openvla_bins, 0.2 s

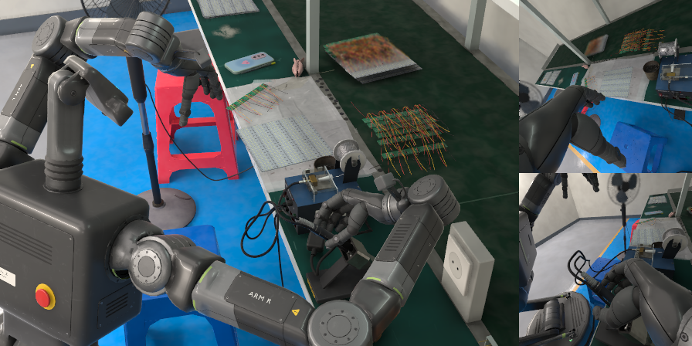R 126 113 1282, -67 69 28, -30 -60 74, 38, tips 15 21 124, 21 74 125, 5 73 125, -12 71 122, -29 71 109. L -120 -136 1385, 4 80 59, -53 52 -67, 96, tips 15 12 123, 21 -106 124, 4 -106 125, -13 -107 122, -28 -104 102. Camera 999, -4 -80 -59

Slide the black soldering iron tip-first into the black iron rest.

128 128 128 128 128 128 115 128 128 128 128 129 128 127 127 129 128 128 128 128 129 128 128 128 128 128 128 128 255 128 128 128 128 128 128 128 128 128 128 128 128 128 128 128
